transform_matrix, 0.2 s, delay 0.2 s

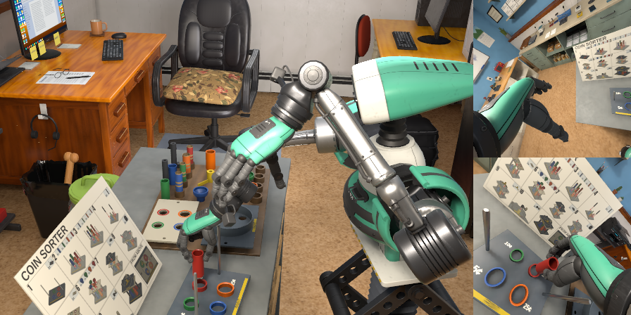R 508 26 116, -1 -1 -100, 98 -18 -1, 22, tips 16 27 124, 24 64 126, 6 65 125, -10 43 55, -22 42 51. L 425 331 480, 0 -1 -100, -96 -26 0, 96, tips 15 12 123, 21 -106 124, 4 -106 125, -13 -107 122, -28 -104 102. Base. Camera 548 1185 977, -10 -89 -45, -99 11 1
right matrix: 0.182 0.983 -0.008 0.508 0.983 -0.182 -0.009 0.026 -0.010 -0.007 -1.000 0.116; gripper: 0.022; thumb: 0.016 0.027 0.124; index: 0.024 0.064 0.126; middle: 0.006 0.065 0.125; ring: -0.010 0.043 0.055; little: -0.022 0.042 0.051
left matrix: 0.263 -0.965 0.002 0.425 -0.965 -0.263 -0.006 0.331 0.007 0.000 -1.000 0.480; gripper: 0.096; thumb: 0.015 0.012 0.123; index: 0.021 -0.106 0.124; middle: 0.004 -0.106 0.125; ring: -0.013 -0.107 0.122; little: -0.028 -0.104 0.102
base: 0.000 0.000 0.000

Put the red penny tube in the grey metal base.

right matrix: 0.182 0.983 -0.004 0.509 0.983 -0.182 -0.004 0.025 -0.005 -0.003 -1.000 0.102; gripper: 0.007; thumb: 0.017 0.041 0.120; index: 0.023 0.056 0.123; middle: 0.006 0.060 0.123; ring: -0.011 0.044 0.055; little: -0.022 0.042 0.050
left matrix: 0.263 -0.965 0.002 0.425 -0.965 -0.263 -0.007 0.331 0.007 0.000 -1.000 0.480
